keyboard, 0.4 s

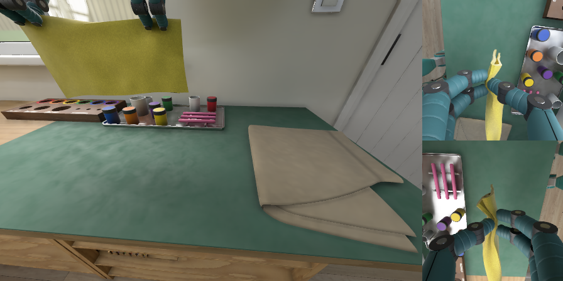R -83 -39 282, 0 100 1, 1 1 -100, 0, tips 0 -6 141, 12 12 146, -12 11 145. L -268 -43 281, 0 100 0, 1 0 100, 0, tips 0 2 141, 12 -14 144, -12 -12 145. Base. Head 0 33. Camera 215, 0 55 84, 100 0 0

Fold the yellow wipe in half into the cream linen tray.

R> x1 B 1 30 0.0
